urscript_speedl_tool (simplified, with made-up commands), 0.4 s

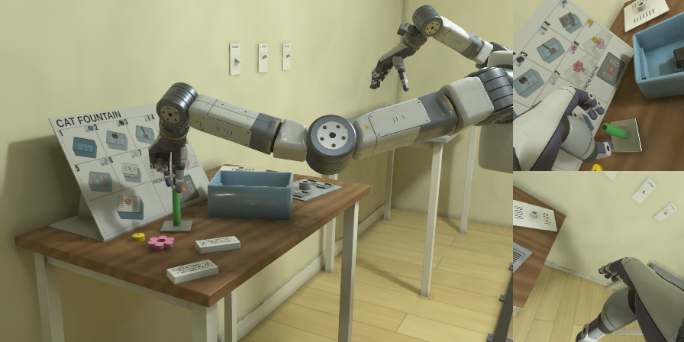R 417 135 1654, 0 100 0, -68 0 73, 96, tips 15 -12 123, 21 106 124, 4 106 125, -13 107 122, -28 104 102. L -188 322 1175, 0 100 0, 39 0 -92, 44, tips 15 -17 125, 23 -76 125, 6 -75 126, -10 -40 66, -22 -39 59. Base. Camera 434, 0 24 97, 100 0 0

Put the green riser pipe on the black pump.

right: speedl(in_tool([0.000, 0.000, 0.000, 0.00, 0.00, 0.00]), a=5)
right: rq_move(0)
right: set_thumb([0.000, 0.000, 0.000])
right: set_index([0.000, 0.000, 0.000])
right: set_middle([0.000, 0.000, 0.000])
right: set_ring([0.000, 0.000, 0.000])
right: set_little([0.000, 0.000, 0.000])
left: speedl(in_tool([-0.001, 0.000, 0.046, 0.00, 0.00, 0.00]), a=5)
left: rq_move(176)
left: set_thumb([0.000, -0.015, 0.000])
left: set_index([0.000, 0.016, 0.000])
left: set_middle([0.001, 0.016, 0.000])
left: set_ring([0.000, 0.000, 0.000])
left: set_little([0.000, 0.000, 0.000])
set_base([0.000, 0.000, 0.000])
